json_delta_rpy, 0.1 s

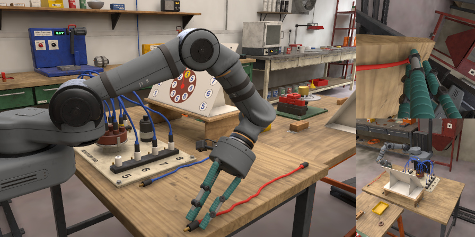R 344 -302 26, -71 -2 -71, -33 -87 36, 29. Base. Camera -45 -748 446, 58 76 -29, 79 -61 -1

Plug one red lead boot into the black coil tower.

{"arm": {"position": {"x": -0.1, "y": -1.0, "z": -0.4}, "grip": 0.00}}
